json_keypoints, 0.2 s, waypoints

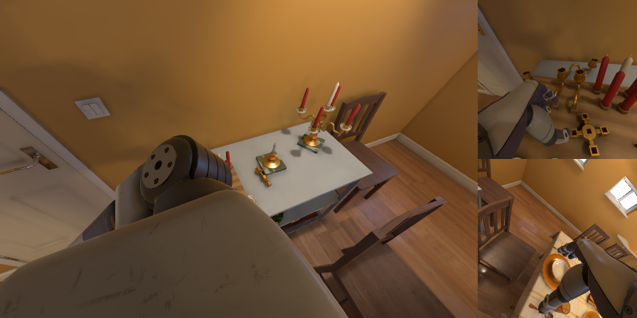R 488 -391 1321, 0 0 -100, 100 0 0, 96, tips 15 -12 123, 21 106 124, 4 106 125, -13 107 122, -28 104 102. L 77 501 900, 39 25 -89, 54 -84 0, 37, tips 15 -11 124, 15 -83 125, 7 -43 74, -10 -40 66, -22 -39 59. Base. Head 66 50. Camera 81 70 1601, 26 59 -77, 92 -40 0
{"right": {"points": [487.7, -391.4, 1440.5, 429.7, -391.3, 1320.6, 545.7, -391.3, 1320.5], "thumb": [14.9, -12.0, 123.1], "index": [21.1, 105.6, 124.2], "middle": [3.9, 106.3, 125.3], "ring": [-12.6, 106.7, 121.6], "little": [-28.1, 104.4, 102.2]}, "left": {"points": [30.1, 470.3, 1006.4, 92.1, 476.8, 900.0, 61.1, 524.8, 900.2], "thumb": [14.7, -10.8, 124.0], "index": [14.9, -82.6, 125.0], "middle": [6.6, -43.3, 73.9], "ring": [-9.8, -40.2, 65.8], "little": [-21.7, -39.5, 59.3]}, "base": [0.0, 0.0, 0.000], "head": [1.159, 0.873]}

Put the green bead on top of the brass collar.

{"right": {"points": [487.5, -390.6, 1441.0, 429.6, -390.6, 1321.0, 545.6, -390.6, 1321.0]}, "left": {"points": [-12.9, 453.5, 980.4, 48.9, 467.0, 874.5, 12.1, 511.2, 874.3], "thumb": [14.8, -10.5, 124.0], "index": [14.9, -82.8, 125.0], "ring": [-9.9, -40.8, 65.2], "little": [-21.5, -39.5, 59.4]}, "base": [0.0, 0.0, -0.001], "head": [1.157, 0.872]}
